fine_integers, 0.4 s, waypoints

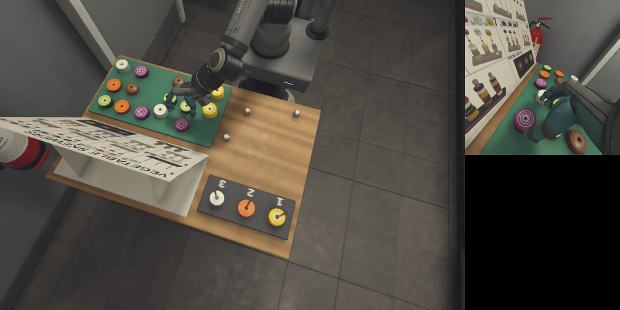R 475 -168 66, 39 -5 -92, -12 -99 0, 58, tips 13 4 105, 18 75 105, 3 74 106. Base. Camera 771 81 690, -33 -10 -94, -32 95 1
47537,-16822,6608,30459,-1857,6281,5790,1266,408,10461,1821,7468,10536,305,7448,10572,0,0,0

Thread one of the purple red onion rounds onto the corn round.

48800,-16908,4534,30461,-1854,6279,5830,1271,377,10460,1818,7488,10535,307,7468,10574,3,6,1
